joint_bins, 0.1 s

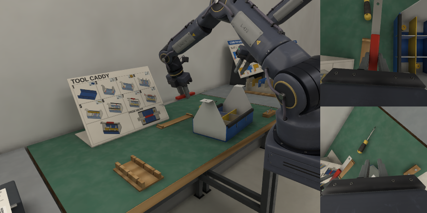R joints -51 17 -52 118 -19 23 -123, 481 -221 1070, 50 -2 -87, -59 -74 -32, 22. L joints -27 59 -38 68 41 64 78, 599 49 985, 2 -42 -91, -100 -4 0, 23. Torso joints 576. Base. Camera -103 781 1253, 74 -60 -30, -65 -76 -6

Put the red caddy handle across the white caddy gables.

128 128 128 128 128 128 128 50 115 117 125 147 127 121 132 0 128 128 128 128
